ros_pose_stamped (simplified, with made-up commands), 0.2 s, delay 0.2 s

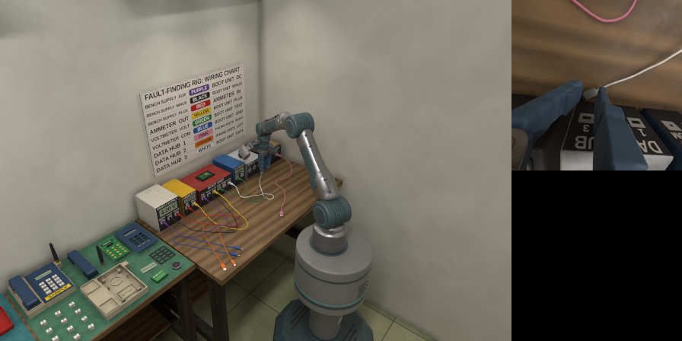R 613 -247 40, 2 5 -100, 16 99 5, 24. Base. Camera -512 1146 1087, 56 -66 -51, -77 -64 -1
pose: {position: {x: 0.6134, y: -0.2466, z: 0.0401}, orientation: {x: 0.079, y: 0.997, z: 0.024, w: 0.009}}
gripper: {position: 0.0240}
base: {forward: 0.0000, left: 0.0000, turn_left: 0.000}

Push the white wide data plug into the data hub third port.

pose: {position: {x: 0.6133, y: -0.2429, z: 0.0405}, orientation: {x: 0.276, y: 0.956, z: 0.086, w: 0.043}}
gripper: {position: 0.0280}
base: {forward: 0.0002, left: 0.0000, turn_left: 0.000}
